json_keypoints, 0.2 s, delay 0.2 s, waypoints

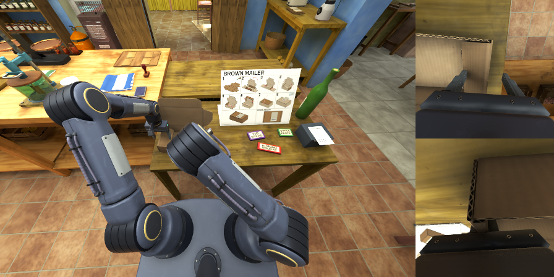R 539 41 22, 62 -4 -79, 0 100 -5, 12. L 512 288 51, 0 1 -100, 2 100 1, 82. Base. Head 2 54. Camera 43 4 705, 58 2 -81, 4 -100 0
{"right": {"points": [465.2, 45.4, 116.0, 539.1, 25.0, 22.3, 539.1, 56.5, 20.7]}, "left": {"points": [512.0, 286.8, 171.0, 513.4, 338.8, 51.5, 511.5, 237.1, 50.5]}, "base": [0.0, 0.0, 0.000], "head": [0.035, 0.950]}

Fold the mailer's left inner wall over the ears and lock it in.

{"right": {"points": [464.4, 46.5, 99.5, 541.2, 24.0, 8.8, 541.4, 53.6, 6.6]}, "left": {"points": [512.8, 281.6, 150.0, 513.7, 316.8, 31.1, 512.5, 254.9, 28.9]}, "base": [0.2, 0.3, 0.000], "head": [0.037, 0.950]}
